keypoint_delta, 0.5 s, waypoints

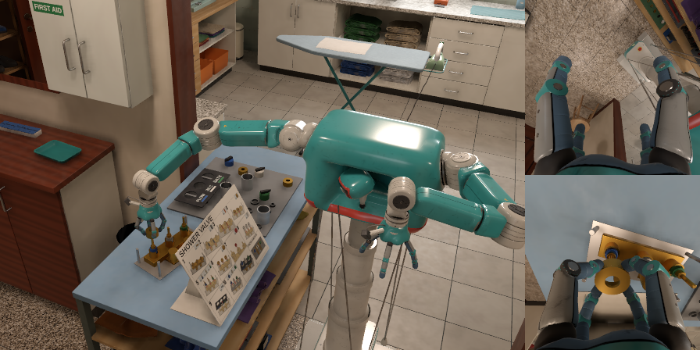R -373 1200 1430, -1 100 0, 92 1 40, 38, tips 0 -25 123, 25 0 123, 0 26 123, -27 0 122. L 368 957 1047, 0 100 0, -92 0 40, 126, tips 0 73 123, 73 0 123, 0 -73 123, -73 0 123. Base. Camera 1348, 1 55 83, 100 -2 0

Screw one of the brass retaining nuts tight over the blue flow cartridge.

R498542499516501504489500493t500522489i470501483m500468482r530501483 L500500501501500499501500499 B500500500
